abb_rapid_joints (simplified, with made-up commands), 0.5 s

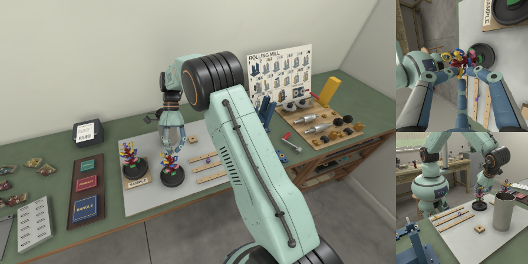R joints 10 45 74 17 90 34, 462 -14 161, -51 36 -78, 47 -64 -61, 19, tips 0 -17 147, 16 9 147, -15 9 147. Torso joints 285. Base. Camera 37 164 736, 56 -40 -73, -58 -82 0
MoveAbsJ [9.9,45.2,73.6,16.7,90.1,34.2], v10, fine, tool0;
g_MoveTo 19.3;
Set_thumb [0.0,-17.5,146.9];
Set_index [15.5,9.0,146.7];
Set_middle [-15.0,8.9,146.7];
Set_torso [284.6];
Set_base [0.0,0.0,0.0];

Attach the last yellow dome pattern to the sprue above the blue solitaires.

MoveAbsJ [11.3,44.4,71.1,15.1,92.8,35.0], v60, fine, tool0;
g_MoveTo 20.6;
Set_thumb [0.0,-17.8,146.8];
Set_index [16.0,9.5,146.7];
Set_middle [-14.8,8.8,146.7];
